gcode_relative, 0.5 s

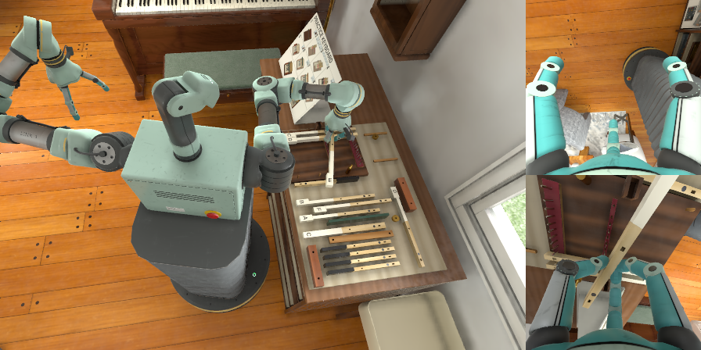R 359 -434 143, -2 -1 -100, 5 100 -1, 7, tips 0 -16 145, 6 7 142, -4 7 142. L 289 454 300, 0 0 -100, 64 -77 0, 142, tips 0 82 147, 71 -41 147, -71 -41 147. Base. Camera -346 -190 1082, 47 1 -88, 11 -99 5

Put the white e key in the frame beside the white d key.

T1 G91 G1 X26.6 Y-18.5 Z-1.5 A-0.2 B0.3 C-36.4 S12.0
